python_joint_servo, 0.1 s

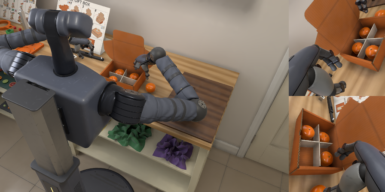R joints 55 37 -56 110 64 -66 -4, 521 -53 932, 13 5 -99, 45 89 10, 75, tips 15 2 125, 24 92 126, 7 92 126, -10 40 66, -21 39 60. L joints 35 78 -34 128 75 -53 11, 462 258 973, 12 -8 -99, -81 57 -14, 31, tips 15 -24 124, 24 -70 125, 7 -70 125, -10 -40 66, -21 -39 60. Torso joints 672. Base. Camera -452 -531 1815, 65 31 -70, 45 -89 2
right.servo_j([0.957, 0.642, -0.969, 1.914, 1.115, -1.152, -0.067])
right.gripper.move(0.075)
right.move_thumb(0.015, 0.002, 0.125)
right.move_index(0.024, 0.092, 0.126)
right.move_middle(0.007, 0.092, 0.126)
right.move_ring(-0.010, 0.040, 0.066)
right.move_little(-0.021, 0.039, 0.060)
left.servo_j([0.606, 1.362, -0.595, 2.230, 1.305, -0.917, 0.199])
left.gripper.move(0.031)
left.move_thumb(0.015, -0.024, 0.124)
left.move_index(0.024, -0.070, 0.125)
left.move_middle(0.007, -0.070, 0.125)
left.move_ring(-0.010, -0.040, 0.066)
left.move_little(-0.021, -0.039, 0.060)
torso.move(0.672)
base.move(0.000, 0.000, 0.000)

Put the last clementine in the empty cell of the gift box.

right.servo_j([0.925, 0.707, -0.930, 1.907, 1.162, -1.100, -0.121])
right.move_middle(0.007, 0.091, 0.125)
right.move_little(-0.021, 0.039, 0.059)
left.servo_j([0.606, 1.362, -0.595, 2.231, 1.304, -0.917, 0.200])
left.gripper.move(0.030)
left.move_middle(0.006, -0.070, 0.125)
